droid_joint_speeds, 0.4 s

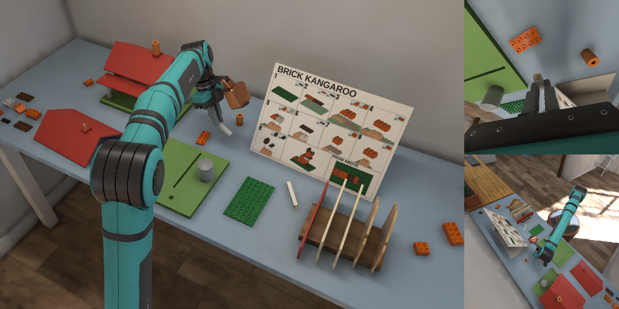R joints -28 24 81 -17 87 118, 786 303 97, -4 -36 -93, 100 3 -5, 11. Base. Camera 51 -311 977, 54 41 -74, 60 -80 0

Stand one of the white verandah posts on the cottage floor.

[0.34, -0.52, 0.68, 1.42, -0.54, -0.89, 1.00, 0.000, 0.000, 0.000]
